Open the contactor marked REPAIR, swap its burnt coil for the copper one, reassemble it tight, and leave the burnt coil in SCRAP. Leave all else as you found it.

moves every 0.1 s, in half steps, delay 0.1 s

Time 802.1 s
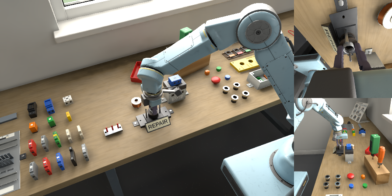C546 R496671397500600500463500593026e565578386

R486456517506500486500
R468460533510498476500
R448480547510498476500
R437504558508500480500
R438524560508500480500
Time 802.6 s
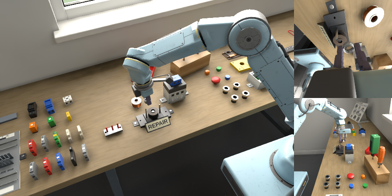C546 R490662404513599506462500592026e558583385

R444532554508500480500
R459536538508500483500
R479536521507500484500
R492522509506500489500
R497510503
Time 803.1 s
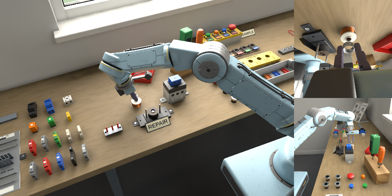C546 R478670416530595512462500593026e539606386

hold
hold
R500512500
R501520499
R500516500
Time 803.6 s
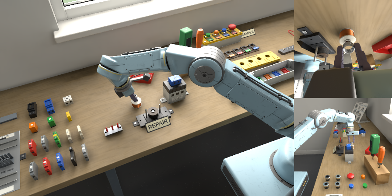C546 R477672416532594513462499593026e538608386

R501506501
R506502503
R509502503499500504500
R507502504494500514500
R506504503489500526500
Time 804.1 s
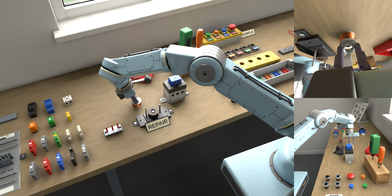C546 R478674416531594513462499593026e539607387

R504504501486500531500
R503502500487500533500
R500502500489500528500e547468535
R500502500492500523500
R500502500494500514500
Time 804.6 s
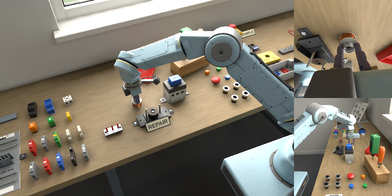C546 R479675417506600503462500593026e551597395

hold
hold
R500500500499500499515
hold
hold
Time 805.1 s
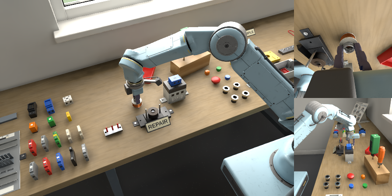C546 R479675417499600500462499593027e553595397

hold
hold
R501500499
R501494496
R501474496
R504456493
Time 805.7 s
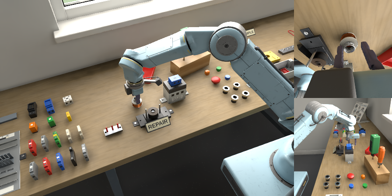C546 R479675416500600500462500593041e553595397

R527448470
R551452440500500500516
R567460420
R569478419
R555498436
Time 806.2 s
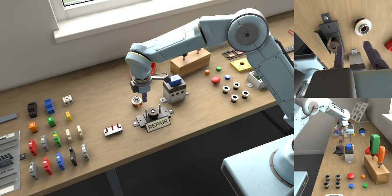C546 R487664407499600500462500593047e563581390

R535510456
R518510479
hold
R500500500
hold
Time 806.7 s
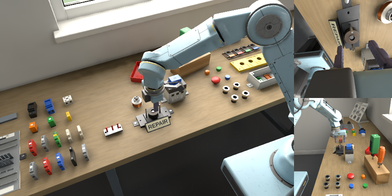C546 R498664395500600500462500593057e570574385

R500504500
R500514500
R500528500
R499540501
R497548503
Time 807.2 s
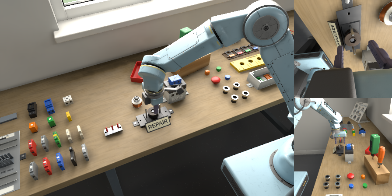C546 R497668395500600500462500593057e568575385

R499542504
R499528504
R499512504
hold
hold
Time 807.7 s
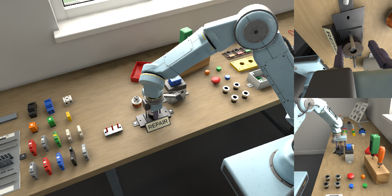C546 R497676396500600500462500593057e565579388

R500500500500500500460
R500500500500500500460
R500500500500500500460
R500500500500500500460
R500500500500500500490
R500500500500500500490
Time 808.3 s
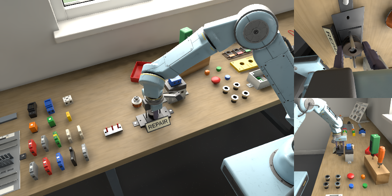C546 R497676396500600500462500593043e565579388

R500500500500500500490
hold
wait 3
R500480500
R500454500
R500428500
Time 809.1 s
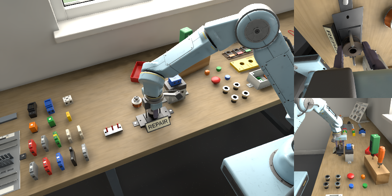C546 R497673396500600500462500593043e565578388

R499414501
R499422507
R497442517
R492478551
R489508585
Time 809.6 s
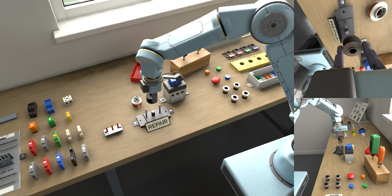C546 R497655397500600500462500593043e572573384

R486524605
R485524606
R485526606
R486528608
R486526605
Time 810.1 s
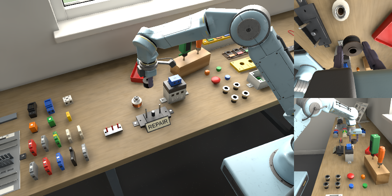C546 R493660427500600500462500593043e566583397

R485526606
R485528606
R486526599
R489520579
R492514557
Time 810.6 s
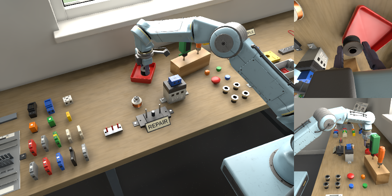C546 R489667455500600500462500593043e558603411

R496506527
hold
hold
hold
R500512500
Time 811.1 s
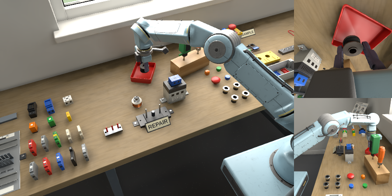C546 R488669460500600500462500593043e556610414

R500526500
R500536500
R497536500501500501500
R499530499
R500522500
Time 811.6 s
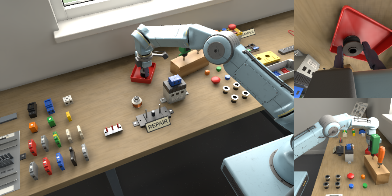C546 R488676460500600500462500593043e555612415

hold
R500504500
hold
hold
R500502500500500500514
hold
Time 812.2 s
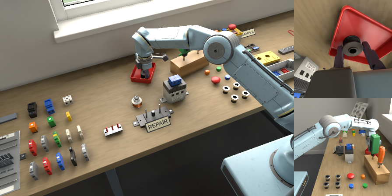C546 R488679460499600501462499593043e556612416

hold
hold
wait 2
R500498497
R501496496
R501488496
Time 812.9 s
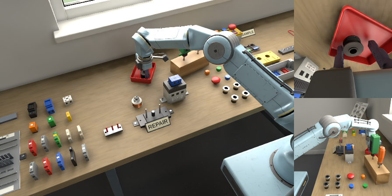C546 R488679460499600501462499593057e556612415

R500472497
R500448500
R500422500
R497422480
R490448445
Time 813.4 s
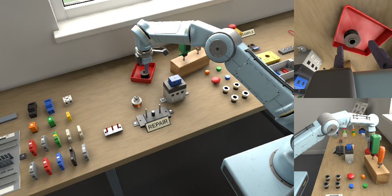C546 R488668459499600501462499593057e556609413

R485482418
R483508407
R482520404
R482526404e500472469
R482524401e497478469
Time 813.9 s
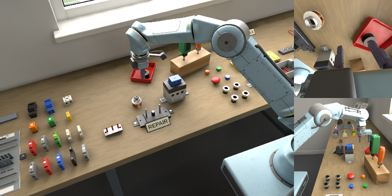C546 R485663439499600501462499593057e557596404

R482524404
R485520418
R490516439
R493510465
hold
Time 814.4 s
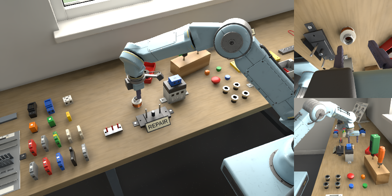C546 R480669416499600501462499593057e556592395

hold
hold
R500500500
R500504500
R500522500
R500542500
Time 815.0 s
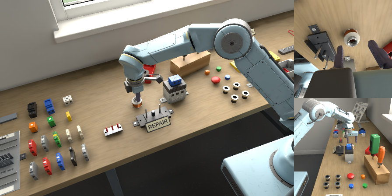C546 R480670414499600501462499593057e555592395

R499546504
R499536507
R499520504
hold
R500500500
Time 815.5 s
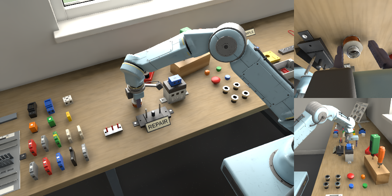C546 R480679415499600500462499593057e553596397

R501500501500500497460
R500500500500500497460
R500500500500500500460
R500500500500500500460
R500500500500500500490
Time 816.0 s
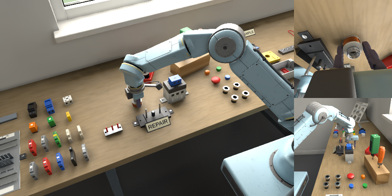C546 R480680415500600500462500593044e553596397

R500500500500500500490
R500500500500500500490
hold
hold
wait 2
R500484500
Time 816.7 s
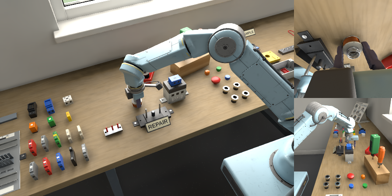C546 R480680415500600500462500593042e553596397

R501464499
R507440493
R515426482
R535432462
R552448442
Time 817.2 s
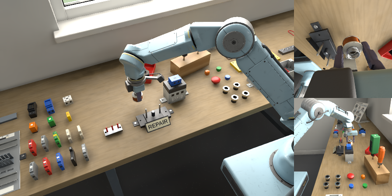C546 R482666412500600500462500593042e556590394

R559466435
R558476436
R545492452
R528506469
R511510486
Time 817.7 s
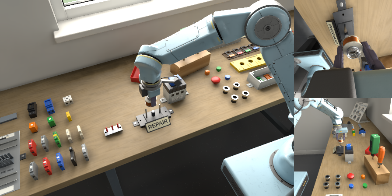C546 R496660397500600501462500593042e569575385

hold
hold
hold
R500518500
R500536500
R500542500
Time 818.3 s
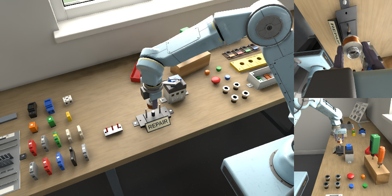C546 R497662396500600500462500593042e569575385

R500536500
R500534500
R500532500
R500528500
R501524501
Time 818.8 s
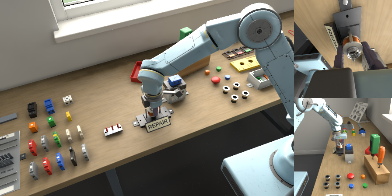C546 R497672396500600500462500593042e566578387

hold
R500504500
R500500500
hold
R500500500500500500515
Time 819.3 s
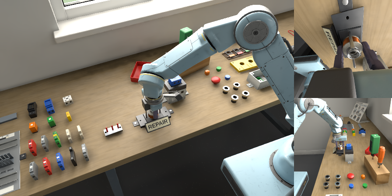C546 R497676396500600500462500593042e564579387

hold
hold
hold
R500500500
R501498499
R501494496
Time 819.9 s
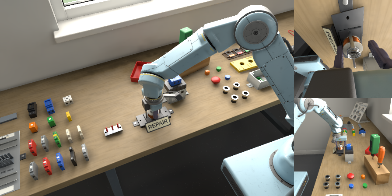C546 R497676396500600500462500593057e564579387

R501478496
R500458497
R500434500
R499424499
R487432496
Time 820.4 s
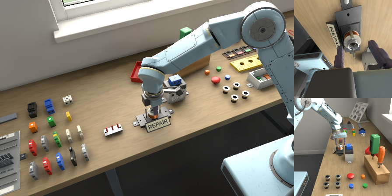C546 R497667395500600500462500593057e568576385

R472458489500500500489
R442496479
R416522468
R404536464
R402536462
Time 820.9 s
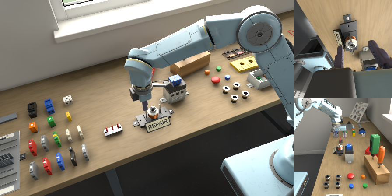C546 R485659391500600500462500593057e561579383

R401538464
R405538465500498500500
R428528474
R449520480
R474508492
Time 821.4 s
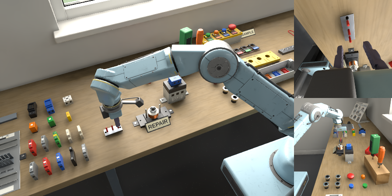C546 R461669381501600500461500592046e540599377

hold
hold
hold
R500514500
R500530500
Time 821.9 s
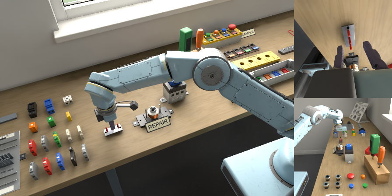C546 R457670380500600500461500592046e537603376

R500546500
R499552501500500503500
R499544504
R500528506
R499514504
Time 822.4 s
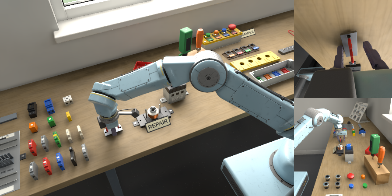C546 R457681381499600500461499592046e536606378

R499506501
hold
R500500500500500500460
R500500500500500500460
R500500500500500500460
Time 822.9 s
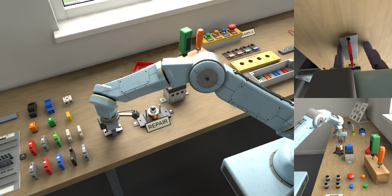C546 R457683381499600500461499592046e535607378

R500500500500500500463
hold
hold
hold
hold
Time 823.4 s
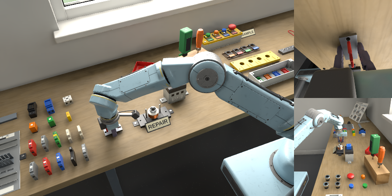C546 R457683381499600500461499592031e535607378

R500480500
R503458500
R517434506
R535426515
R564438527
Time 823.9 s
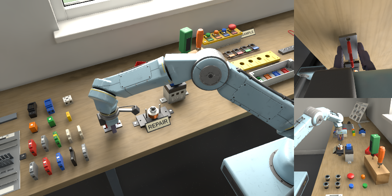C546 R458677381499600500461499592031e538603378

R584460535
R596472539499502499500e578428532
R596476539
R596482539
R591486536
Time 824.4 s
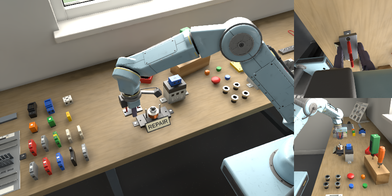C546 R480663391499600500462500593031e557583384

R571498528
R544508518
R520510508
hold
hold
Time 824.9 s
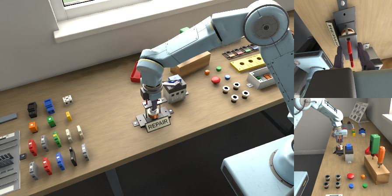C546 R496663397499600500462500593031e569575386

hold
R500512500501502501500
R500526500
R500530500
R500526500
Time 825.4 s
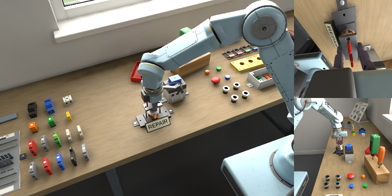C546 R496667397499600500463499593031e568576387

R501516501
R500506500
hold
hold
R500500500500500500515
hold
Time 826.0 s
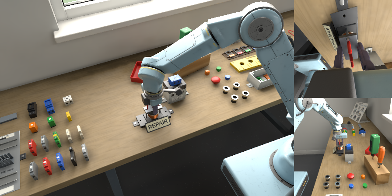C546 R497670397499600500463499593031e567577387

hold
hold
hold
R501498499
R503494494
R501482496
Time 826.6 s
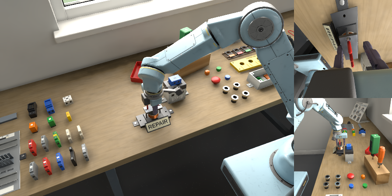C546 R497670397499600500463499593046e567577387

R501464499
R501438501
R507420507500500500525
R530434532
R554458556
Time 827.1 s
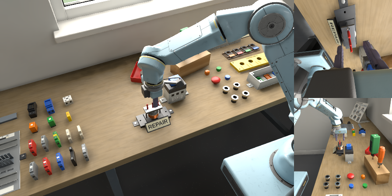C546 R497660397499600501463499593046e572573384

R565476568
R567484569
R567492569
R563498565
R548506548
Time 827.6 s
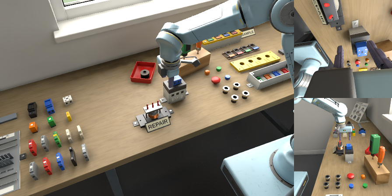C546 R514650414499600500463499593060e585567387

R530512530
R513512513
hold
hold
hold
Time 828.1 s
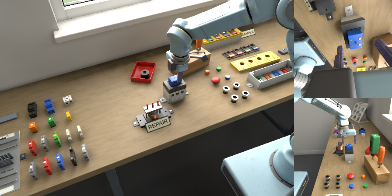C546 R522652422499600500463499593071e589567389

R500520500
R500544500500498500500
R499566501
R499572501
R497562503
